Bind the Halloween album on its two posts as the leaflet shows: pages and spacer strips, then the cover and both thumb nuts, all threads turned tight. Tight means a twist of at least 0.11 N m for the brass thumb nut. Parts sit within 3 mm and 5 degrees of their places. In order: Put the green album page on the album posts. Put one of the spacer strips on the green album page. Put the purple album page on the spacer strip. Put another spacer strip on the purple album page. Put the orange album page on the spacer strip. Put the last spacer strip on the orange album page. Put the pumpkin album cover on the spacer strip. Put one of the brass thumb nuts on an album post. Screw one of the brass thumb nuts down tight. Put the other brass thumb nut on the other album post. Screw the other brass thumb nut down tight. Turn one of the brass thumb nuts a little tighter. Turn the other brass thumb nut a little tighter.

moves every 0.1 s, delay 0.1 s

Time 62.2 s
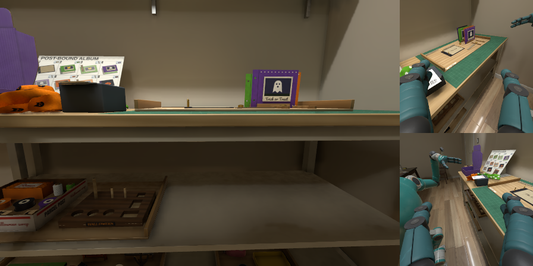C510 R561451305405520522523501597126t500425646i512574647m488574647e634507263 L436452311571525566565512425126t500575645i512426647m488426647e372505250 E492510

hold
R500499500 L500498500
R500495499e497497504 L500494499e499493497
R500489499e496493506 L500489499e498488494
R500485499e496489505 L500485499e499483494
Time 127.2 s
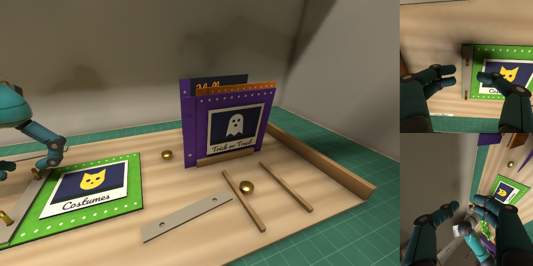C531 R485479318442567547534572440026t500478645i512521646m488521646e589460306 L428545301500600501596500526033t500526630i512475630m488475630e390494236 E481530

L521471501513537494500e492493493
L522472501514539496500e493495493
L522473501515539497500
L523472502517539499500
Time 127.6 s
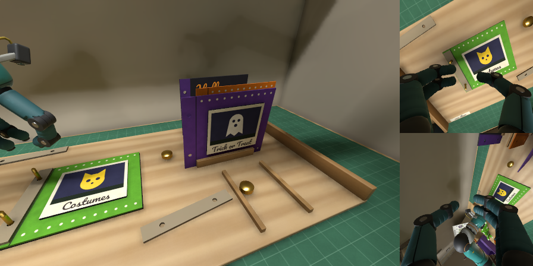C531 R485479318442567547534572440026t500478645i512521646m488521646e589460306 L438532302512598518595494469033t500526630i512475630m488475630e386491233 E481530

L522473502518537501500
L522473501519537502500
L522473501520536503500
L523473502522536505500
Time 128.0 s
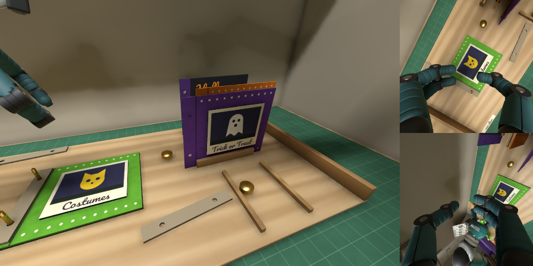C531 R485479318442567547534572440026t500478645i512521646m488521646e589460306 L448519303524591534563512424033t500526630i512475630m488475630e384487231 E481530

L523473502523535507500
L522473502524533509500
L522473502525532510500
L523473502526531511500
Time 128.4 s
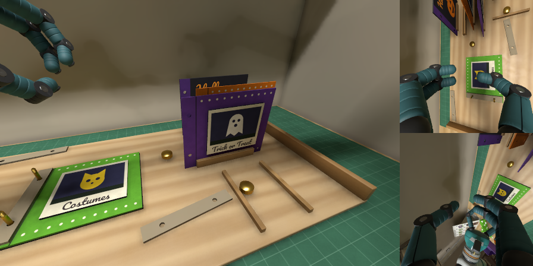C531 R485479318443567547534572440026t500478645i512521646m488521646e589460306 L458507305535579549515547413033t500526630i512475630m488475630e383485231 E481530

L523474501527529512500
L520476501526525512500
L516481502522520511500
L511487501514513507500
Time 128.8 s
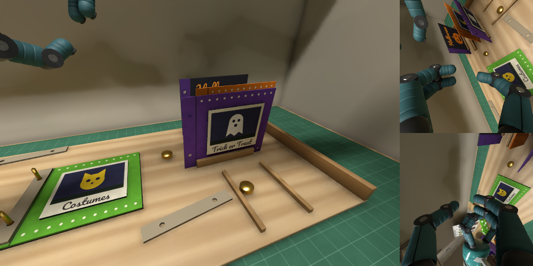C531 R485479318443567547534572440026t500478645i512521646m488521646e589460306 L468496305544565561472575441033t500526630i512475630m488475630e383483231 E481530

L505494500506505503500
L501499500
hold
hold
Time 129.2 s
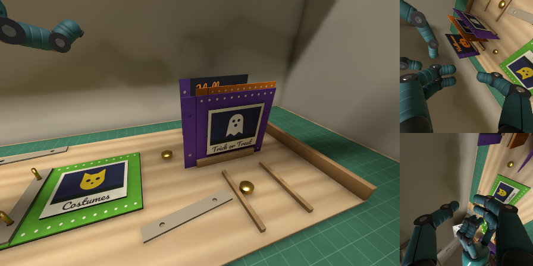C531 R485479318443567547534572440026t500478645i512521646m488521646e589460306 L470493306546562564464579450033t500526630i512475630m488475630e383482232 E481530

Lt500504502i500496503m500497503
Lt500521509i500479510m500479510
Lt500546508i500450510m500450510
Lt500561498i500434498m500434498
Lt500552489i500444487m500444487
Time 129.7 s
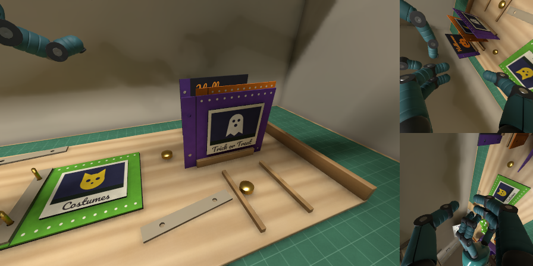C531 R485479318443567547534572440026t500478645i512521646m488521646e589460306 L470493306546562564464579450098t500557640i512442643m488442643e383482232 E481530

hold
Lt500515491
hold
hold
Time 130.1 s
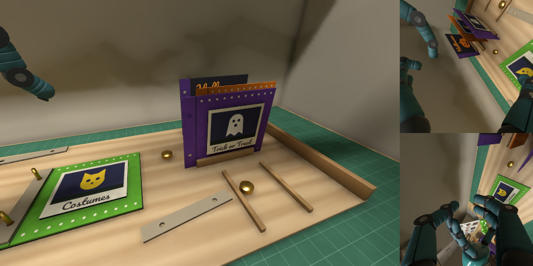C531 R485479318443567547534572440026t500478645i512521646m488521646e589460306 L470493306546562564464579450126t500600627i512399629m488399629e383482232 E481530

B500502500
B500507500
B500514500
B500521500
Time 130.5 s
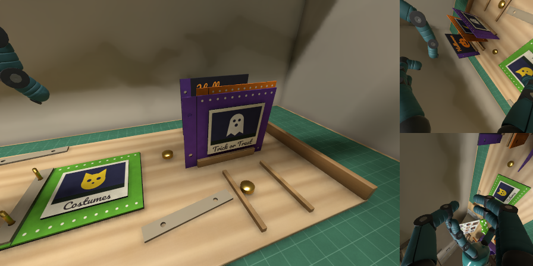C531 R484479318442567547534572439026t500478645i512521646m488521646e587460305 L469493305546562564464579450126t500601626i512399629m488399629e380482231 E481530

B500527500
B499530501
B499532501
B500532500
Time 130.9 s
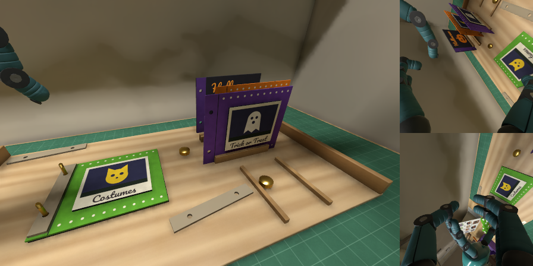C530 R481479318443567547534572439026t500478645i512521646m488521646e583461305 L466493305546562564464579450126t500601626i512399629m488399629e377483231 E481530

B500530500
B500527500
B500522501
B499516500
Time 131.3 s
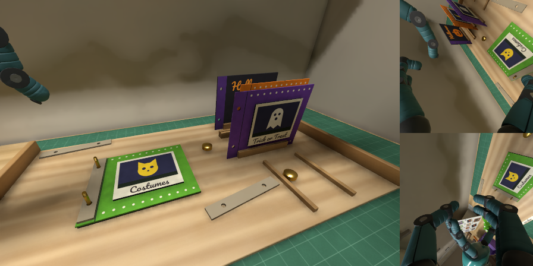C530 R485479317443567548533572439026t500478645i512521646m488521646e587461303 L469494305547562563463579451126t500602626i512399629m488399629e380483232 E481530

B499508500
hold
hold
hold
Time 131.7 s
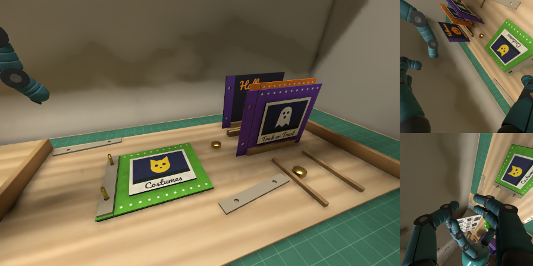C530 R488475321443567548534572439026t500478645i512521646m488521646e592456308 L472489309547562563463579451126t500602626i512399629m488399629e384478236 E481530

hold
hold
R511504503497501498500
R524509507493502495500
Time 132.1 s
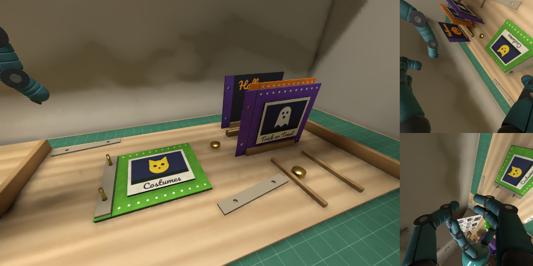C530 R488475321443568547534571439026t500478645i512521646m488521646e593456307 L472489309547562563463579450126t500602626i512399629m488399629e384478236 E481530

R534513510490503492500
R541516511489504491500
R543517512488504490500
R544518512488504490500
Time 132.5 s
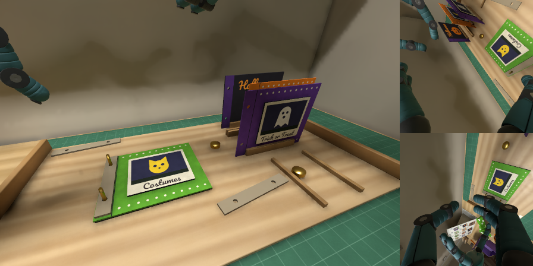C530 R504481325454580539538557427026t500478645i512521646m488521646e604455302 L472489309547562563463579450126t500602626i512399629m488399629e384478236 E481530

R542517512488504490500
R542517512489505489500
R543517513489505489500
R543517513489505489500
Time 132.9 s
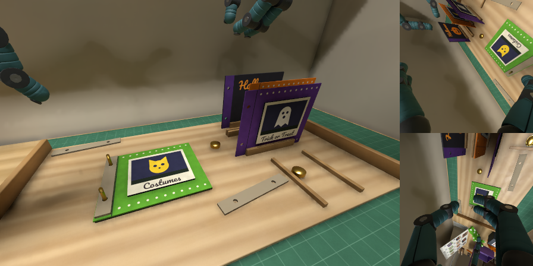C530 R524489330469592526539537416026t500478645i512521646m488521646e612455296 L472489309547562563463579450126t500602626i512399629m488399629e384478236 E481530

R543518512489505489500
R543518512489505489500e507497494
R543518512490505488500
R542517513491505488500
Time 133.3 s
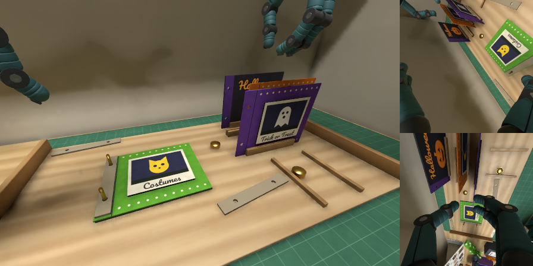C530 R543497335486598511537515408026t500478645i512521646m488521646e616454293 L472489309547562563463579450126t500602626i512399629m488399629e384478236 E481530

R535515510492505490500
R527511508494504492500
R515506504
R504502501
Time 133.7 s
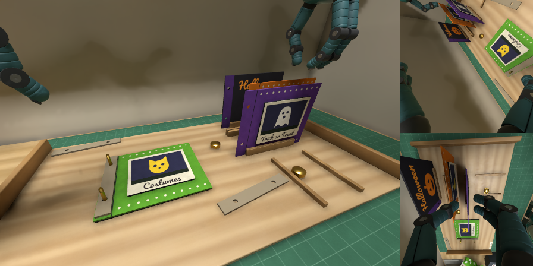C530 R558503338499600500532500405026t500478645i512521646m488521646e616455293 L472489309547562563463579450126t500602626i512399629m488399629e384478236 E481530

R500500500500500499500
hold
hold
hold
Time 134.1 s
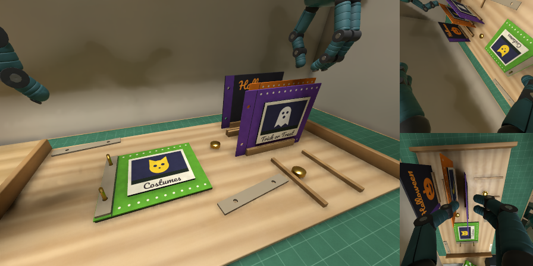C530 R558503339500600500532500405026t500478645i512521646m488521646e616455293 L472489309547562563463579450126t500602626i512399629m488399629e384478236 E481530

hold
R500500500
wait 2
R499511500
R499521500500501500500
R499523500
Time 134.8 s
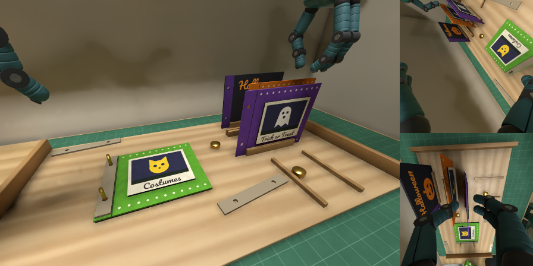C530 R558506339501600500532500405026t500478645i512521646m488521646e616457293 L472489309547562563463579450126t500602626i512399629m488399629e384478236 E481530

R499520500
R500518500
R500517500
R500511500
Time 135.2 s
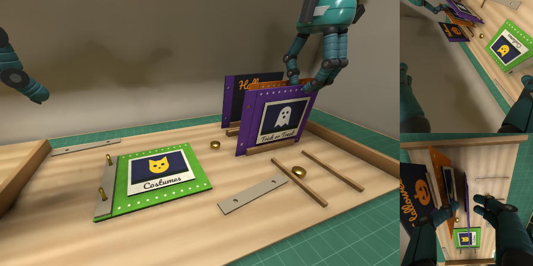C530 R558515339501600500531500405026t500478645i512521646m488521646e616460293 L472489309547562563463579450126t500602626i512399629m488399629e384478236 E481530

hold
hold
Rt500503500i500496500m500496500
Rt500504500
Ri500495500m500495500
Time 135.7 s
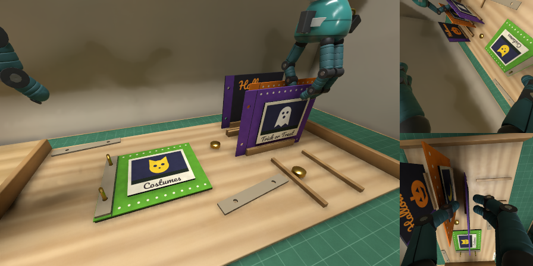C530 R558517339501600500531500405021t500480645i512518646m488518646e616460293 L472489309547562563463579450126t500602626i512399629m488399629e384478236 E481530

Rt500504500i500495500m500495500
Rt500504500i500495500m500495500
Ri500495500m500495500
Rt500504500i500495500m500495500
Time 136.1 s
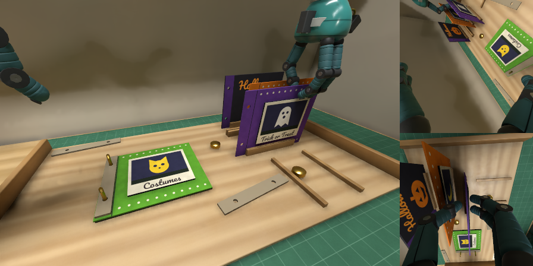C530 R558517339501600500531500405011t500484645i512513646m488513647e616460293 L472489309547562563463579450126t500602626i512399629m488399629e384478236 E481530

Ri500495500m500495500
Rt500504500i500495500m500495500
Rt500504501i500495500m500495500
Rt500504501i500495500m500495500
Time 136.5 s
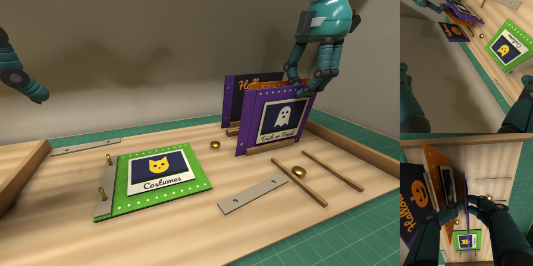C530 R558517339501600500531500405002t500489645i512507647m488507647e616460293 L472489309547562563463579450126t500602626i512399629m488399629e384478236 E481530

Rt500502500
Rt500509495i500493496m500493496
Rt500519489i500486492m500486492
R500499500t500526484i500481489m500481489
R500494500
R499488500500501501500i500481490m500481490
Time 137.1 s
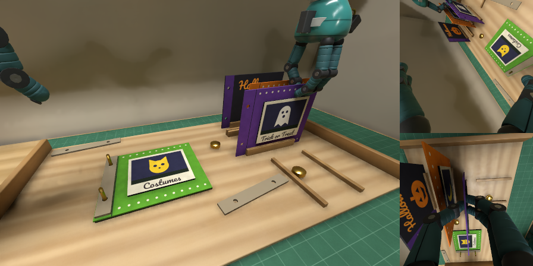C530 R558517339501600500531500405000t500491644i512505646m488505646e616460293 L472489309547562563463579450126t500602626i512399629m488399629e384478236 E481530

R494481498498503502500t500524486
R487476496495506503500
R473477492491513505500
R461480488487518506500
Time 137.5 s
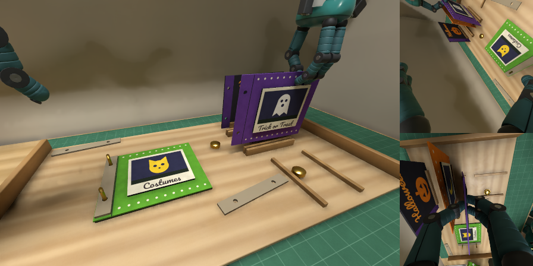C530 R553508337496600495524496403000t500491644i512505646m488505646e613458296 L472489309547562563463579450126t500602626i512399629m488399629e384478236 E481530

R455482486484520507500
R455482485483521506500
R456482485482521505500e475501514
R456482485481520504500e474500513
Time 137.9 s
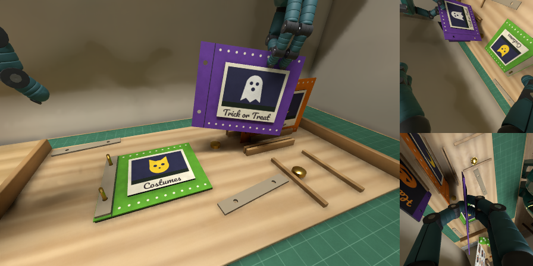C530 R534500331482595475495474404000t500491644i512505646m488505646e602460303 L472489309547562563463579450126t500602626i512399629m488399629e384478236 E481530

R455483485481519503500
R455484485480518502500
R456483486480518501500
R457483486480517500500
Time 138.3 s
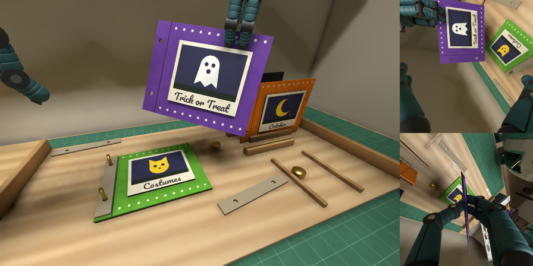C530 R513492324468584455471447421000t500492644i512505646m488505646e590461308 L472489309547562563463579450126t500602626i512399629m488399629e384478236 E481530

R464486488482514500500
R472490490486511500500
R485494495492506500500
hold
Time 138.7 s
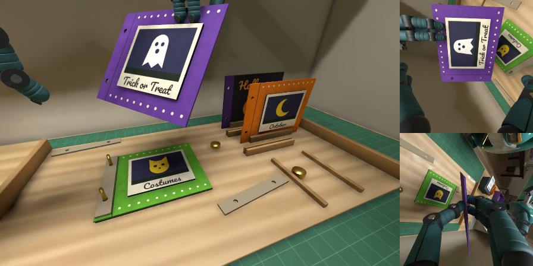C530 R499486319458572444458430442000t500492644i512505646m488505646e582462310 L472489309547562563463579450126t500602626i512399629m488399629e384478236 E481530

R500500500
hold
hold
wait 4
L508512508500499499500t500495505i500506504m500506504
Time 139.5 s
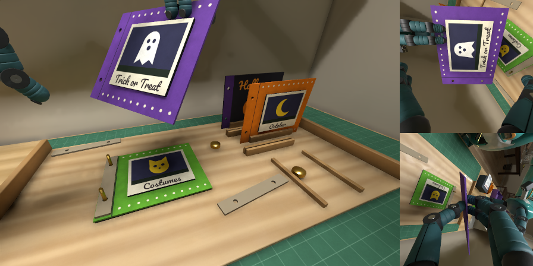C530 R498486319458571443458429443000t500492644i512505646m488505646e582462310 L472489309547562563463579450126t500602626i512399629m488399629e384478236 E481530

L515523517500498498500
L517524519500498498500t500495504i500506503m500506503
L514518516501499498500i500502501m500502501
L511514513501499499500t500495503i500503502m500503502
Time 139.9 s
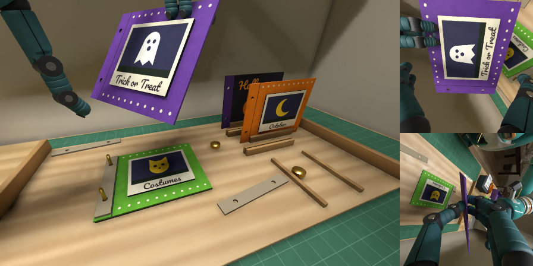C530 R498486319458571443458429443000t500492644i512505646m488505646e582462310 L478498315547561564466579450126t500596630i512405633m488405633e390486241 E481530

L508511510t500499501i500501501m500501501
L504506506t500497502i500503502m500503502
L501502502t500498502i500503502m500503502
Lt500501500i500499499m500499499
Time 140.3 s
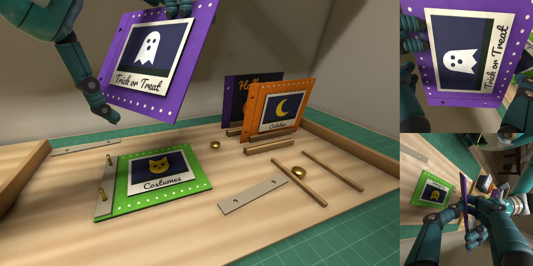C530 R498486319458571443458429443000t500492644i512505646m488505646e582462310 L481502319547560565467580450126t500594632i512407635m488407635e392488243 E481530

hold
L500500500t500498502i500503502m500503502
Lt500495504
Lt500494504
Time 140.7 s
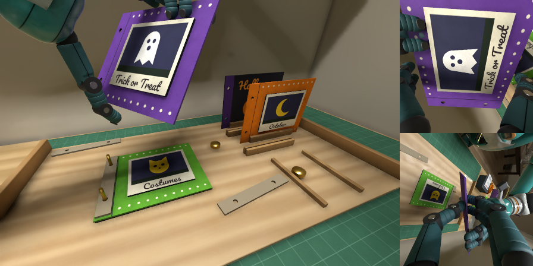C530 R498486319458571443458429443000t500492644i512505646m488505646e582462310 L481502319547560565467580450126t500592634i512409636m488409636e392488243 E481530

Lt500494504i500506504m500506504
Lt500495503i500506504m500506504
Lt500497503i500506504m500506504
Lt500501499i500501500m500501500
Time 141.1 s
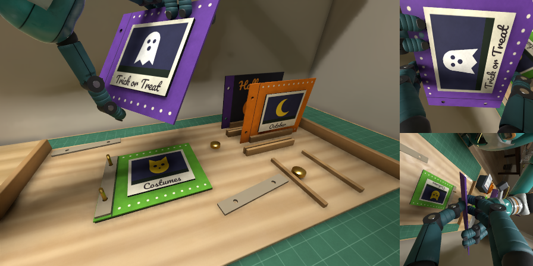C530 R498486319458571443458429443000t500492644i512505646m488505646e582462310 L481502319547560565467580450126t500587638i512414639m488414639e392488243 E481530

Lt500493504i500506503m500506503
Lt500483507i500512505m500512505
Lt500476509i500518507m500518507
hold
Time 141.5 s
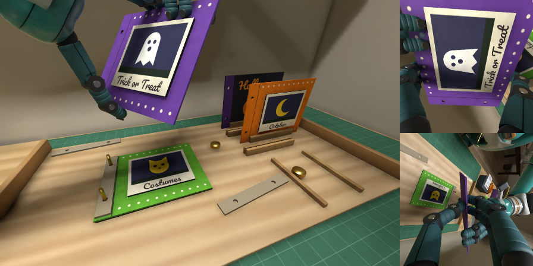C530 R498486319458571443457429443000t500492644i512505646m488505646e582462310 L481502319547560565467580450126t500584639i512416640m488416640e392488243 E481530

Lt500479508i500518507m500518507
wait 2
Rt500512494i500490495m500490495
Rt500499500i500499500m500499500
Rt500499500i500501500m500501500
Rt500498500i500503500m500503500
Rt500497500i500504500m500504500
Rt500492500i500510500m500510500
